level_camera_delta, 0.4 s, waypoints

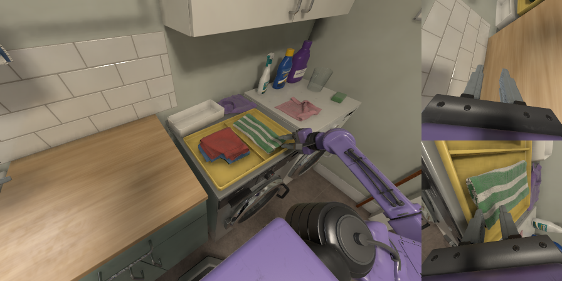R 331 496 472, -40 67 63, -36 -74 57, 30. L -488 297 185, 30 40 87, 30 82 -49, 33. Base. Head -32 46. Camera 573, 0 72 69, 100 0 0

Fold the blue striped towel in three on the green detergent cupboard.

R503488496500500500500 L500500500 B500500500
